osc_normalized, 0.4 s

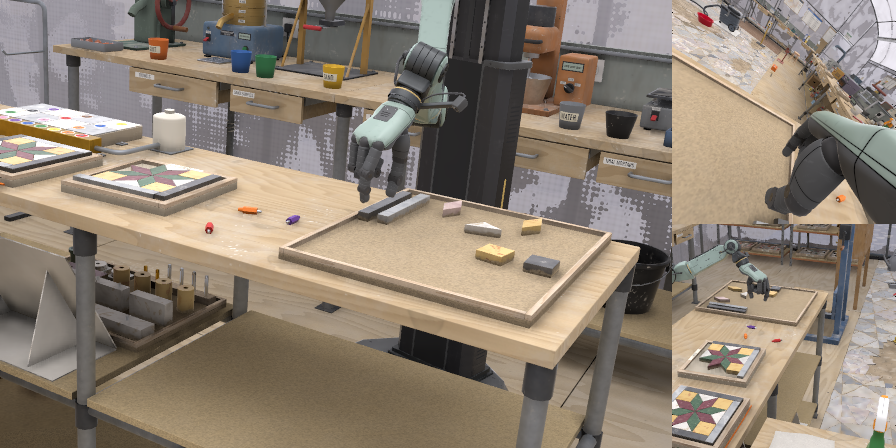R 592 287 94, 4 -1 -100, 100 3 4, 37, tips 20 18 149, 20 94 150, 7 52 89, -13 48 80. Base. Camera 1836 1290 535, -71 -63 -31, -68 73 8

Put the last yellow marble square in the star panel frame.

[-0.192, 0.636, -0.028, 0.001, -0.003, 0.041, 0.37, 0.000, 0.000, 0.000, 0.000, 0.000, 0.000, 0.000, 0.000, 0.000, 0.000, 0.000, 0.000, 0.000, 0.000, 0.000]
